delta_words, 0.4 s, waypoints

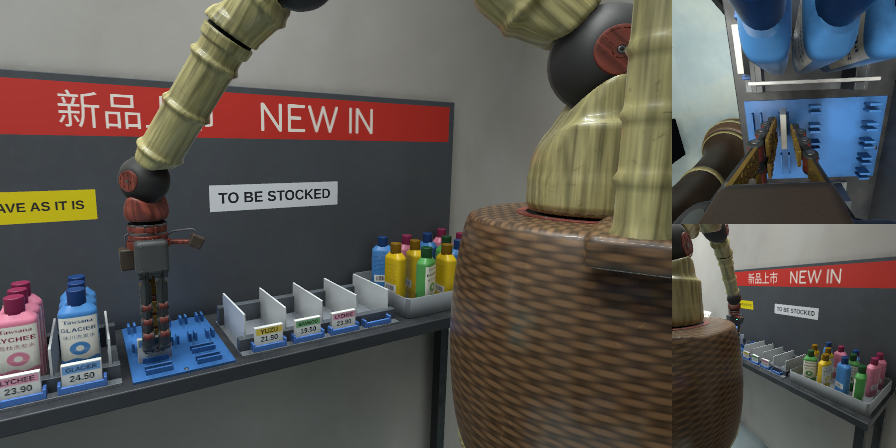R -322 323 758, 0 100 0, -49 0 87, 22. Base. Camera 368, 0 16 99, 100 0 0

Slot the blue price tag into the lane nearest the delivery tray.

R right 1 tipaway 0 close 22 B500500500
